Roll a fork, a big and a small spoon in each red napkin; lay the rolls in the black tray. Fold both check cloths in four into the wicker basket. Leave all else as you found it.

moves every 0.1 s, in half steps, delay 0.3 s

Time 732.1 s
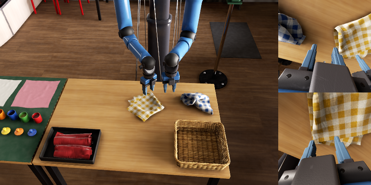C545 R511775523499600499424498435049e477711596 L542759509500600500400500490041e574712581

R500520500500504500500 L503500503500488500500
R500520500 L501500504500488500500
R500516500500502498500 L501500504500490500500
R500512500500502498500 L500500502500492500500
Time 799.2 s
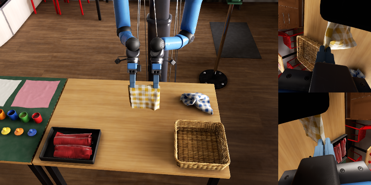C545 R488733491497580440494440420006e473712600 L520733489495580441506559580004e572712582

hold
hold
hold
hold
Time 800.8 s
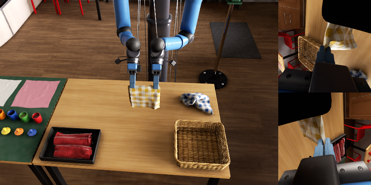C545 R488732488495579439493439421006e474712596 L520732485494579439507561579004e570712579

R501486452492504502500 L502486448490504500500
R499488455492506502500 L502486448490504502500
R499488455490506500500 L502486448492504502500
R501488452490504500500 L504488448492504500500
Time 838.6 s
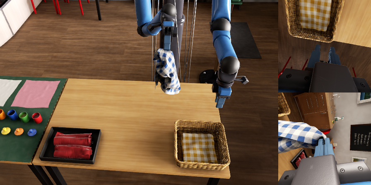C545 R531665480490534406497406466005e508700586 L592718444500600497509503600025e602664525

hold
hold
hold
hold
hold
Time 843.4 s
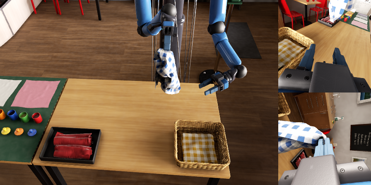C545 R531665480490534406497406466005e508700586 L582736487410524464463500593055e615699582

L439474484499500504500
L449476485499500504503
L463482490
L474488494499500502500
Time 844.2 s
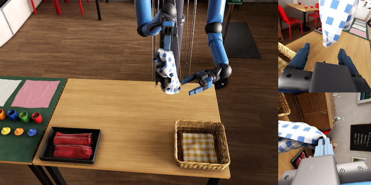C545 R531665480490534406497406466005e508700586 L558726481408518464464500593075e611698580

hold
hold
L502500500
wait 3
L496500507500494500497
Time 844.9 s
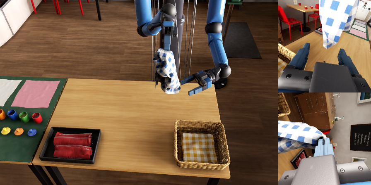C545 R531665480490534406497406466005e508700586 L558726481408518464464500593075e611698580

L491500514500486500494
L486500520499478502500
L484500520499472502496
L484500518498470500500
L487500513498470500496
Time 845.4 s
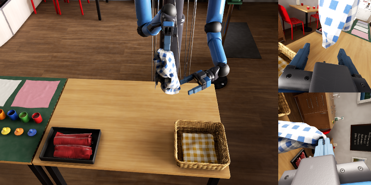C545 R531665480490534406497406466005e508700586 L557727482410518460459500591069e611699584

L488500509499470502500
L489500505499472502496
L492500502499472502500
L496500501499472502496
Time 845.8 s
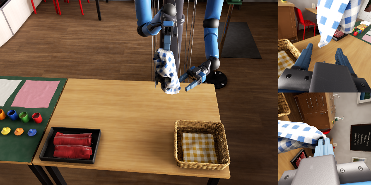C545 R531665481490534406497406467005e508700586 L553727486421516441440500580061e611700598

L495500495498474500500
L493500489498474500495
L493500481499474502500
L494500475499474502497
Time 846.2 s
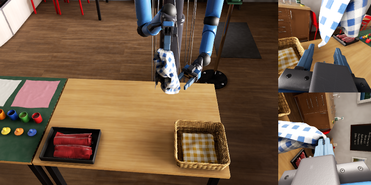C545 R531665480490534406497406466005e508700586 L552727487436514425424500565053e614700605

L493502473498476500500
L494500475498480500500
L495500481498486500500
L497500486500490500500
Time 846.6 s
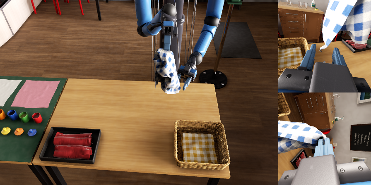C545 R531665480490534406497406466005e508700586 L550727483452513413412499548045e614700603

L500500492
L500500498
hold
hold
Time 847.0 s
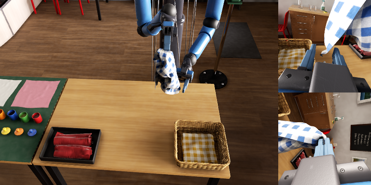C545 R531665480490534406497406466005e508700586 L549727478463512408407500537045e611700598

hold
hold
hold
hold
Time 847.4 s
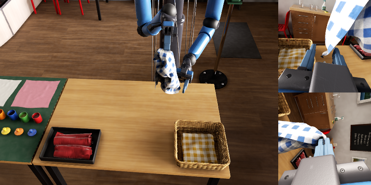C545 R531665480490534406497406466005e508700586 L549727478463512408407500537045e611700598

hold
hold
L500498500498500500488
hold
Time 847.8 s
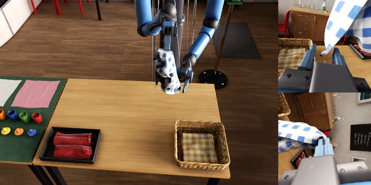C545 R531665480490534406497406466005e508700586 L549727478463512408407500537045e611700598

L501500498500500500477
L501498496
L499498496500500500466
L500498498
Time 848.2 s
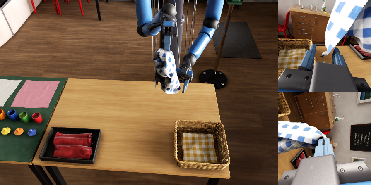C545 R531665480490534406497406466005e508700586 L549727478463511408407500537045e611700598

L501498498500500500490
L501498498500500500495
hold
hold
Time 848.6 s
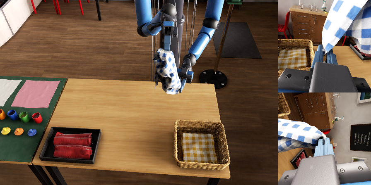C545 R531665480490534406497406466005e508700586 L549727477463512408407500537009e611700597

hold
hold
hold
hold
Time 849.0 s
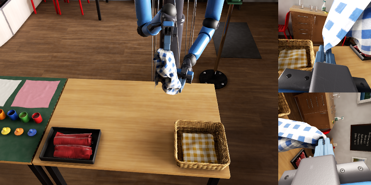C545 R531665480490534406497406466005e508700586 L549727477463512408407500537006e611700597

hold
hold
hold
hold
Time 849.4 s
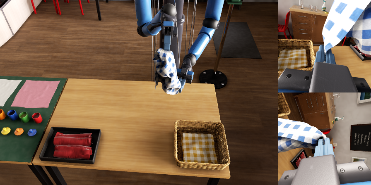C545 R531665480490534406497406466005e508700586 L549727477463512408407500537006e611700597

hold
hold
B500494493
B500482479
B499469465
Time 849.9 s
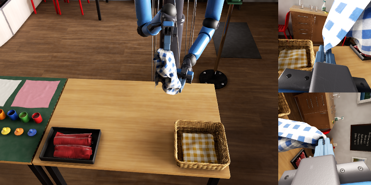C545 R531665480490534406497406466005e508700586 L549727477463512408407500537006e611700597

B498460456
B498456452
R486500501500498498500 B498458454
B498467462
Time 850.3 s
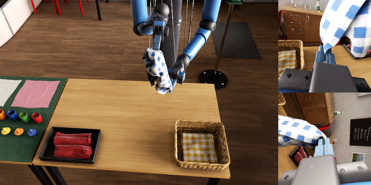C545 R514665483483534407495406467005e499700589 L531727478456511411410499544006e603700594

L511498502 B499479475
B500493490
R522496499
hold
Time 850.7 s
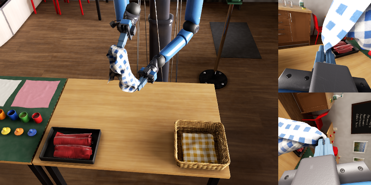C545 R474665490473534410489406468005e477700598 L492727483445512417417501555006e581700588

hold
hold
R486500503500500498500
hold
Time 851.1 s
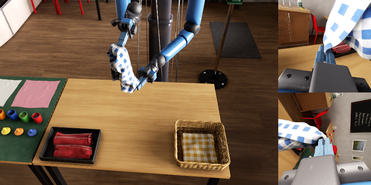C545 R478665490471534410491406468005e476700599 L494727483444511418417499556006e579700588

hold
hold
hold
hold
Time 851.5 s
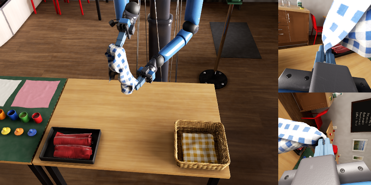C545 R475665491471534410489406468005e475700599 L492727484444512418417500556006e579700588

hold
hold
hold
hold
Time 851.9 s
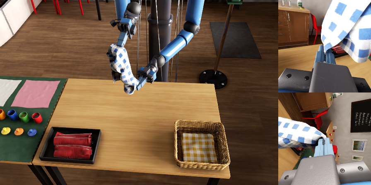C545 R477665491471534410490406468005e475700599 L493727483444512418417500556006e579700588

hold
hold
hold
hold
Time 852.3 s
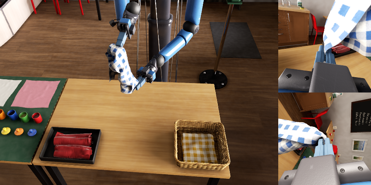C545 R476665491471534410490406468005e475700599 L492727483444512418417500556006e579700588

hold
hold
hold
hold
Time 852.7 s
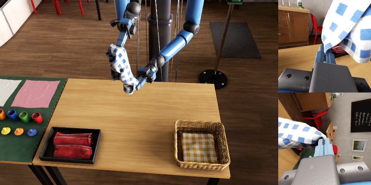C545 R476665491471534410490406468005e475700599 L492727483444512418417500556006e579700588

hold
hold
hold
hold
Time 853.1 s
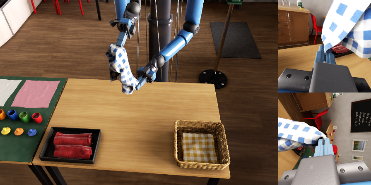C545 R476665491471534410490406468005e475700599 L493727483444512418417500556006e579700588

hold
hold
hold
hold
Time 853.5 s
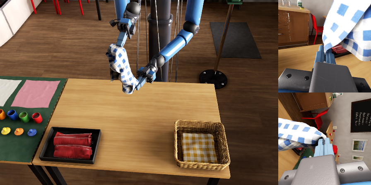C545 R476665491471534410490406468005e475700599 L492727483444512418417500556006e579700588

hold
hold
hold
hold
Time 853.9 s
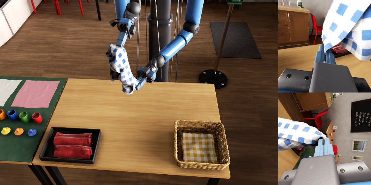C545 R476665491471534410490406468005e475700599 L493727483444512418417500556006e579700588

hold
hold
hold
hold
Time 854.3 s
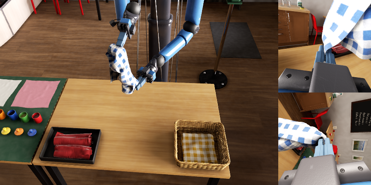C545 R476665491471534410490406468005e475700599 L493727483444512418417500556006e579700588

hold
hold
hold
hold
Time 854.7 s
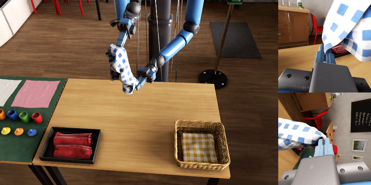C545 R476665491471534410490406468005e475700599 L493727483444512418417500556006e579700588

hold
hold
R487504499501500494500 L506492499495502495500
R470508497501498487500 L514482499489506490500
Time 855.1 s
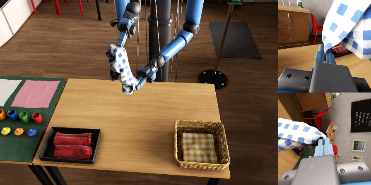C545 R476665491471534410490406468005e475700599 L493727483444512418417500556006e579700588

R458514496502498481500 L520472497485508487500
R451518493501498477500 L523466494482508484500
R453524493503496477500 L525464494479508480500
R457526494503496477500 L523462494481510480500
